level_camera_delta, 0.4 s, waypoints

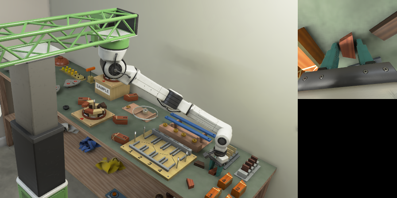R 469 1110 1291, 0 100 0, -57 0 82, 44. Base. Camera 1126, 5 48 88, 100 -10 0

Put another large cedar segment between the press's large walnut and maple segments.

R500500500500501500476 B500500500
